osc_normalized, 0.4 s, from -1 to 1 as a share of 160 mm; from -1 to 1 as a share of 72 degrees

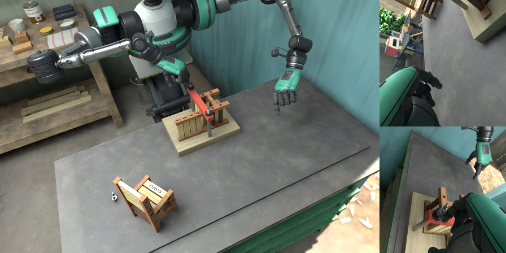R 339 -36 207, 3 1 -100, 42 91 2, 29, tips 15 17 125, 14 79 125, 6 43 74, -9 40 66, -22 39 59. L 591 295 141, 36 10 -93, -27 96 0, 55, tips 15 0 125, 15 -94 126, 6 -44 74, -10 -41 66, -21 -39 59. Base. Camera 1121 -271 843, -64 21 -74, 40 91 -9

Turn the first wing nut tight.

[-0.069, 0.123, -0.002, 0.000, 0.000, 0.000, 0.44, 0.000, 0.000, 0.000, 0.006, -0.007, 0.002, 0.000, 0.000, 0.000, 0.000, 0.000, 0.000, 0.000, 0.000, 0.000, 0.000, 0.000, 0.000, 0.000, 0.000, 0.000, -0.14, 0.000, 0.000, 0.000, 0.000, 0.000, 0.000, 0.000, 0.000, 0.000, 0.000, 0.000, 0.000, 0.000, 0.000, 0.000, 0.000, 0.000, 0.000]
